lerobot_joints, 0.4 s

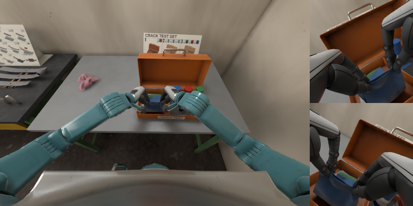R joints 30 25 -46 126 11 -75 57, 450 -38 969, 16 36 -92, 97 10 21, 0, tips 14 37 125, 20 48 125, 3 47 126. L joints 34 30 -52 125 12 -73 64, 450 41 964, 16 -36 -92, -97 10 -21, 0, tips 15 -39 126, 21 -50 126, 5 -49 127. Torso joints 353. Base. Head 0 54. Camera 125 0 1399, 58 0 -81, 0 -100 0
{"right_j1.pos": 29.6, "right_j2.pos": 24.8, "right_j3.pos": -45.7, "right_j4.pos": 125.6, "right_j5.pos": 10.8, "right_j6.pos": -75.4, "right_j7.pos": 57.4, "right_grip.pos": 0, "right_thumb_x.pos": 13.7, "right_thumb_y.pos": 37.3, "right_thumb_z.pos": 125.4, "right_index_x.pos": 19.7, "right_index_y.pos": 48.4, "right_index_z.pos": 124.9, "right_middle_x.pos": 3.5, "right_middle_y.pos": 47.1, "right_middle_z.pos": 125.8, "left_j1.pos": 34.3, "left_j2.pos": 29.9, "left_j3.pos": -51.9, "left_j4.pos": 125.5, "left_j5.pos": 11.9, "left_j6.pos": -72.6, "left_j7.pos": 64.0, "left_grip.pos": 0, "left_thumb_x.pos": 15.0, "left_thumb_y.pos": -39.1, "left_thumb_z.pos": 125.6, "left_index_x.pos": 21.1, "left_index_y.pos": -50.5, "left_index_z.pos": 125.7, "left_middle_x.pos": 4.9, "left_middle_y.pos": -48.7, "left_middle_z.pos": 126.6, "t1.pos": 353.0, "forward.pos": 0.0, "left.pos": 0.0, "turn_left.pos": 0.0, "pan.pos": 0.1, "tilt.pos": 54.3}

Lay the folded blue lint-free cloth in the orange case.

{"right_j1.pos": 33.3, "right_j2.pos": 23.1, "right_j3.pos": -44.2, "right_j4.pos": 117.8, "right_j5.pos": 17.5, "right_j6.pos": -74.6, "right_j7.pos": 55.1, "right_grip.pos": 0, "right_thumb_x.pos": 17.2, "right_thumb_y.pos": 62.1, "right_thumb_z.pos": 115.7, "right_index_x.pos": 19.4, "right_index_y.pos": 33.5, "right_index_z.pos": 118.7, "right_middle_x.pos": 4.6, "right_middle_y.pos": 40.1, "right_middle_z.pos": 122.0, "left_j1.pos": 37.8, "left_j2.pos": 28.2, "left_j3.pos": -50.5, "left_j4.pos": 117.3, "left_j5.pos": 19.5, "left_j6.pos": -70.8, "left_j7.pos": 61.1, "left_grip.pos": 0, "left_thumb_x.pos": 17.0, "left_thumb_y.pos": -63.9, "left_thumb_z.pos": 115.8, "left_index_x.pos": 19.5, "left_index_y.pos": -35.5, "left_index_z.pos": 119.3, "left_middle_x.pos": 5.0, "left_middle_y.pos": -39.3, "left_middle_z.pos": 121.4, "t1.pos": 353.0, "forward.pos": 0.0, "left.pos": 0.1, "turn_left.pos": 0.0, "pan.pos": 0.1, "tilt.pos": 54.3}
